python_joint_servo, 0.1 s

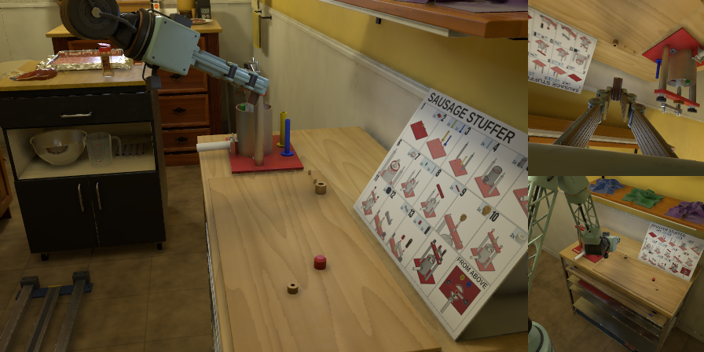R joints 7 26 141 -29 -51 1, 791 34 1145, 85 27 -45, -35 93 -10, 23. Torso joints 147. Base. Camera 656 -946 1378, 14 90 -41, 99 -16 -1
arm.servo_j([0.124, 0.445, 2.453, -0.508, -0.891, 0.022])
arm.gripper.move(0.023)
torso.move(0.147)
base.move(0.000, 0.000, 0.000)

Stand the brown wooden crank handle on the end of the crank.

arm.servo_j([0.129, 0.504, 2.451, -0.638, -1.125, 0.070])
arm.gripper.move(0.017)
